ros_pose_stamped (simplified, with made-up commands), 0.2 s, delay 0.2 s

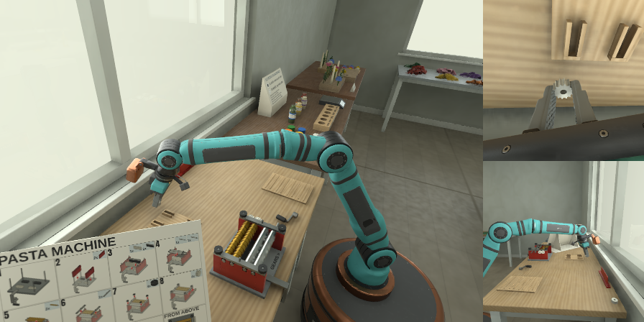R 894 441 45, 29 10 -95, -30 95 1, 23. Base. Camera 302 1057 740, 33 -78 -53, -91 -42 6
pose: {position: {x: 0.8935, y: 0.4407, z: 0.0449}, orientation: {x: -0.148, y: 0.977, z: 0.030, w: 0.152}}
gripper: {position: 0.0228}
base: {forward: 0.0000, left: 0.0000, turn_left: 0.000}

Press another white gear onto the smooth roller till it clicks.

pose: {position: {x: 0.8174, y: 0.4218, z: 0.0889}, orientation: {x: -0.073, y: 0.970, z: 0.156, w: 0.169}}
gripper: {position: 0.0002}
base: {forward: 0.0000, left: 0.0001, turn_left: 0.000}
